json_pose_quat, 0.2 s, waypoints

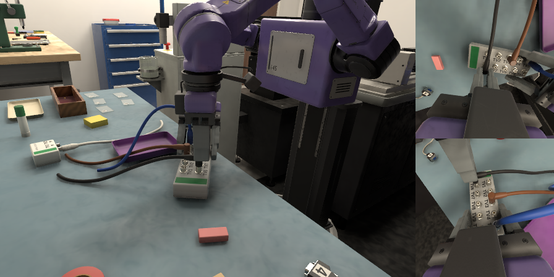R 560 217 832, 40 66 -64, 86 -52 0, 65. L 588 295 876, -2 2 -100, -51 -86 0, 12. Camera 800 707 1115, -43 -80 -41, -89 46 3
{"right": {"position": [0.560, 0.217, 0.832], "rotation": [0.208, -0.788, -0.446, -0.369], "gripper": 0.065}, "left": {"position": [0.588, 0.295, 0.876], "rotation": [0.005, -0.964, 0.267, 0.010], "gripper": 0.012}}

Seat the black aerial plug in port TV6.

{"right": {"position": [0.561, 0.217, 0.819], "rotation": [0.204, -0.793, -0.448, -0.359], "gripper": 0.054}, "left": {"position": [0.590, 0.296, 0.861], "rotation": [0.003, -0.964, 0.267, 0.012], "gripper": 0.000}}
